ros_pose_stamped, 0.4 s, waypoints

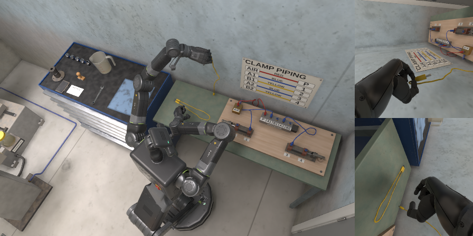R 396 148 121, 78 -13 -62, 17 99 0, 11, tips 18 28 106, 17 66 108, 7 44 74, -10 40 66, -21 39 60. L 596 97 506, 77 0 -64, 0 100 0, 0, tips 18 -39 106, 19 -52 109, 6 -45 62, -10 -43 56, -22 -42 50. Base. Camera -91 -534 1594, 25 42 -87, 66 -73 -16
right_pose: {position: {x: 0.3959, y: 0.1485, z: 0.1205}, orientation: {x: 0.077, y: 0.896, z: -0.038, w: 0.437}}
right_gripper: {position: 0.0112}
right_thumb: {thumb_x: 0.0176, thumb_y: 0.0285, thumb_z: 0.1065}
right_index: {index_x: 0.0173, index_y: 0.0657, index_z: 0.1081}
right_middle: {middle_x: 0.0066, middle_y: 0.0436, middle_z: 0.0741}
right_ring: {ring_x: -0.0096, ring_y: 0.0399, ring_z: 0.0661}
right_little: {little_x: -0.0212, little_y: 0.0387, little_z: 0.0597}
left_pose: {position: {x: 0.5963, y: 0.0967, z: 0.5059}, orientation: {x: 0.000, y: 0.906, z: 0.001, w: 0.423}}
left_gripper: {position: 0.0000}
left_thumb: {thumb_x: 0.0177, thumb_y: -0.0385, thumb_z: 0.1056}
left_index: {index_x: 0.0193, index_y: -0.0518, index_z: 0.1086}
left_middle: {middle_x: 0.0062, middle_y: -0.0451, middle_z: 0.0624}
left_ring: {ring_x: -0.0102, ring_y: -0.0427, ring_z: 0.0558}
left_little: {little_x: -0.0218, little_y: -0.0417, little_z: 0.0504}
base: {forward: 0.0000, left: 0.0000, turn_left: 0.000}

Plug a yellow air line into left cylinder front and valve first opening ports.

right_pose: {position: {x: 0.3959, y: 0.1484, z: 0.1205}, orientation: {x: 0.077, y: 0.896, z: -0.038, w: 0.437}}
right_gripper: {position: 0.0114}
right_thumb: {thumb_x: 0.0175, thumb_y: 0.0286, thumb_z: 0.1064}
right_index: {index_x: 0.0172, index_y: 0.0663, index_z: 0.1081}
right_middle: {middle_x: 0.0066, middle_y: 0.0436, middle_z: 0.0742}
right_ring: {ring_x: -0.0097, ring_y: 0.0399, ring_z: 0.0656}
right_little: {little_x: -0.0207, little_y: 0.0387, little_z: 0.0591}
left_pose: {position: {x: 0.5961, y: 0.0966, z: 0.5060}, orientation: {x: 0.001, y: 0.906, z: 0.002, w: 0.424}}
left_thumb: {thumb_x: 0.0187, thumb_y: -0.0493, thumb_z: 0.0999}
left_index: {index_x: 0.0212, index_y: -0.0403, index_z: 0.1007}
left_middle: {middle_x: 0.0062, middle_y: -0.0443, middle_z: 0.0631}
left_ring: {ring_x: -0.0104, ring_y: -0.0429, ring_z: 0.0555}
left_little: {little_x: -0.0211, little_y: -0.0410, little_z: 0.0511}
